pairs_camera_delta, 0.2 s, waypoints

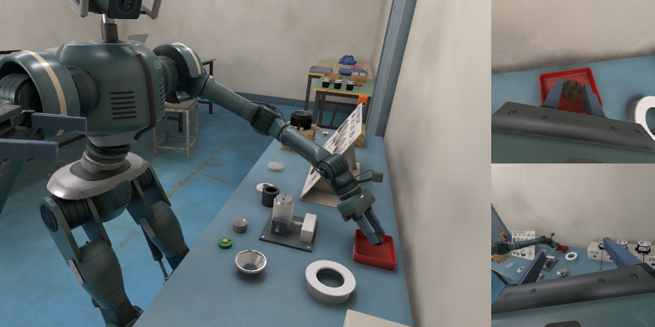R -249 -39 455, 98 5 18, 15 37 -92, 110. L 342 188 867, 51 85 -11, -64 29 -71, 37. Base. Camera 566, 5 -91 -41

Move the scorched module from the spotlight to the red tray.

R: position x=+0 y=+0 z=+0 | L: position x=-1 y=+25 z=+11 grip=-4 | base forward=+0 left=+0 turn_left=+0.0
